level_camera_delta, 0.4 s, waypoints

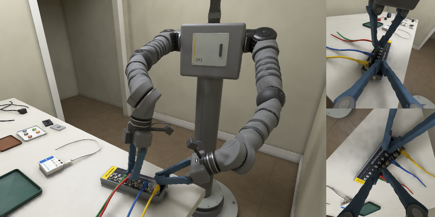R -103 435 503, -19 98 -11, 43 -2 -90, 11. L -19 456 503, -88 45 16, 19 1 98, 0. Camera 502, -1 39 92, 100 2 0

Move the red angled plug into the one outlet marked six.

R498504499497506505489 L504522501500500497500
